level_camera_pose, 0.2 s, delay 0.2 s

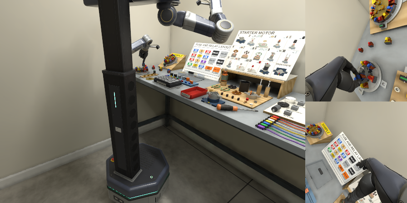R 414 30 1288, 0 100 0, 50 0 87, 96, tips 15 -12 123, 21 106 124, 4 106 125, -13 107 122, -28 104 102. L -86 293 1570, -25 97 6, 4 7 -100, 3, tips 15 -33 124, 16 -58 125, 7 -45 63, -10 -42 56, -22 -42 51. Base. Camera 1267, 0 40 91, 100 1 0
R604508572500600500550500587096t500500500i500500500m500500500r500500500l500500500 L478573642475597506504507400003t500500500i500500500m500500500r500500500l500500500 B500500500

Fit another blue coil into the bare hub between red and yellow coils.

L474581641473596504512508401000t501491497i502508497l501501500
